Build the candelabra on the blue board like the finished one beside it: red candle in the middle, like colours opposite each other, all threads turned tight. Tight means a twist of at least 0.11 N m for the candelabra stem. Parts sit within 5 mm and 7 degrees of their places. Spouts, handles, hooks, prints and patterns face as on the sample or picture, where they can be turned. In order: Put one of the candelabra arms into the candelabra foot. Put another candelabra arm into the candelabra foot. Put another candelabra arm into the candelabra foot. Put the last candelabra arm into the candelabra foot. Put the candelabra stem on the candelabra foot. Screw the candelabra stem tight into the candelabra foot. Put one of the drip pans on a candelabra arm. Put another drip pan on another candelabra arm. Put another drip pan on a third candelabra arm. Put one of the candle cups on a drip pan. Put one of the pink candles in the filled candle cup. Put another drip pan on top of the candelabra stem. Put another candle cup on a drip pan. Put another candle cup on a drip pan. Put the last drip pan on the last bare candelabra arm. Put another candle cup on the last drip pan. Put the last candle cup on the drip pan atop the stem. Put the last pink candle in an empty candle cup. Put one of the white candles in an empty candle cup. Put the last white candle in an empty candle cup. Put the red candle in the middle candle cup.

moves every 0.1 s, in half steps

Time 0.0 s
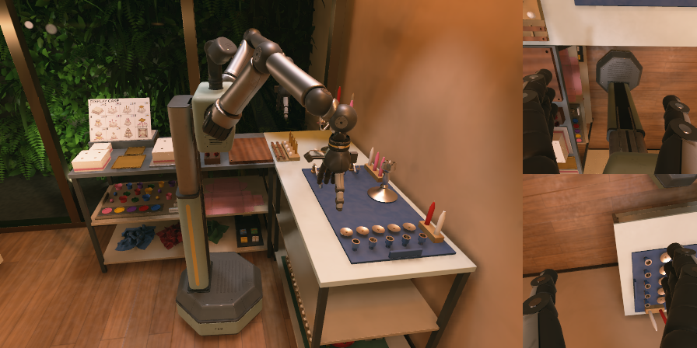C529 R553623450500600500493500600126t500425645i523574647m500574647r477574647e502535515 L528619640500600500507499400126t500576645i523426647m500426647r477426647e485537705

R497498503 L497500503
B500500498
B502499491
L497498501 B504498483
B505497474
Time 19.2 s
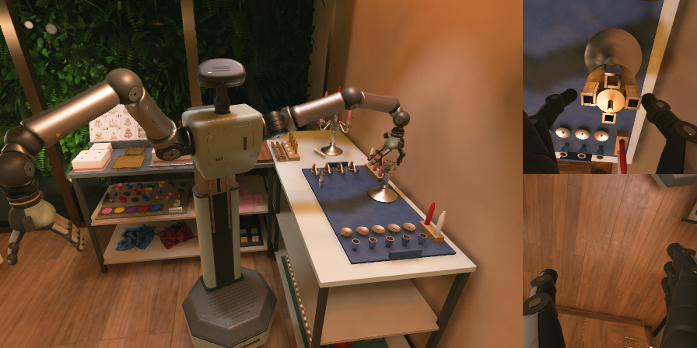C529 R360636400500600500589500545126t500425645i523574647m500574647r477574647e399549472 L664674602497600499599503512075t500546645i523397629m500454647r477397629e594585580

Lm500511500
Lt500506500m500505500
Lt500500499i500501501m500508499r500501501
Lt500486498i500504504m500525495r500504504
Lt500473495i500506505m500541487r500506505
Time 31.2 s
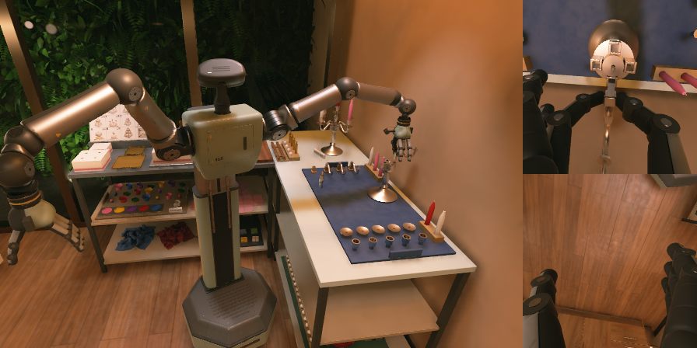C529 R360636400500600500589500545126t500425645i523574647m500574647r477574647e399549472 L671659602500600496488504599008t500514644i523422645m500488646r477422645e590577590

L499502502
L497506501
L497508501500500500500
L497508501
L497510501
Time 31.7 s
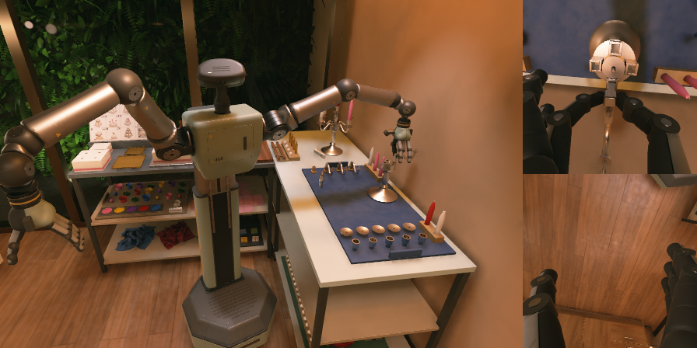C529 R360636400500600500589500545126t500425645i523574647m500574647r477574647e399549472 L671662603499600495487505599008t500514644i523422645m500488646r477422645e590579592

L496512500
L496516500
L497520501
L497526501
L497530501
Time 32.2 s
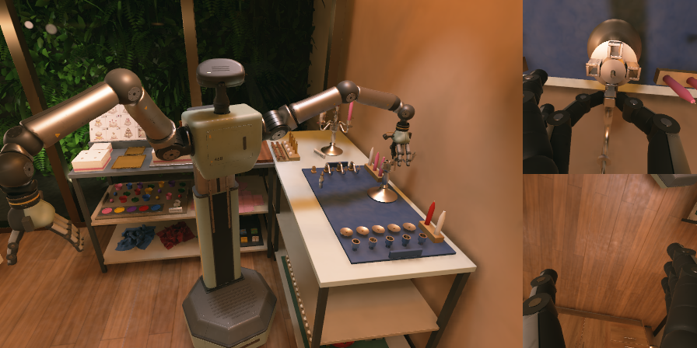C529 R360636400500600500589500545126t500425645i523574647m500574647r477574647e399549472 L671667603500600496487504599008t500514644i523422645m500488646r477422645e591581591

L497532501
L497528501
hold
hold
L498506499t500486494m500522489
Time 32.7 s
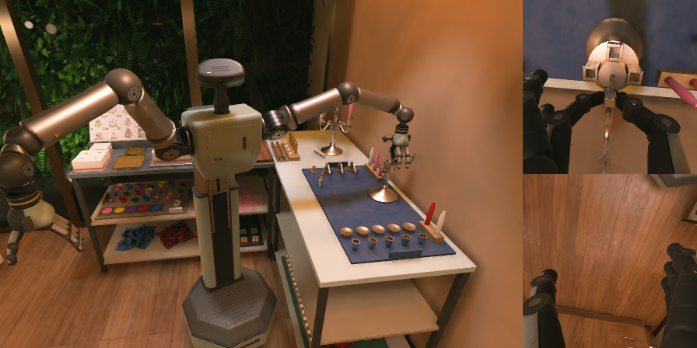C529 R360637400500600500589500545126t500425645i523574647m500574647r477574647e399549472 L671670603500600496487504599008t500514644i523422645m500488646r477422645e592583590

L498502499t500499500m500501500
Lt500501500m500499500
hold
hold
L497496501t500500499m500499500
